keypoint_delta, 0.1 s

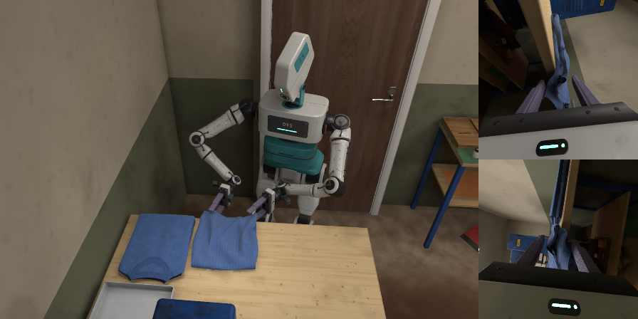R -168 1383 1272, -40 0 -92, 0 100 0, 70. L 16 1385 1258, -68 0 -74, 0 -100 0, 70. Base. Camera 1387, -2 63 78, 100 3 0

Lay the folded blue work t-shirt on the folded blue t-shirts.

R500494500499510500500490501 L500493500500510500500490500 B500500500
